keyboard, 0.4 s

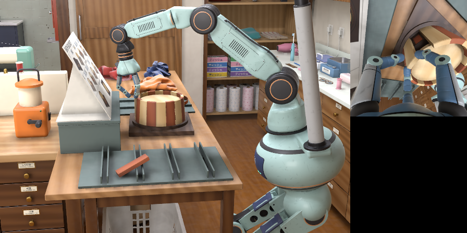R -172 490 1866, 16 99 1, 98 -16 8, 31, tips 0 -19 143, 24 10 145, -23 9 145. Base. Camera 633, 0 30 95, 100 0 0

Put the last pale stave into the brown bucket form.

> f8 x15
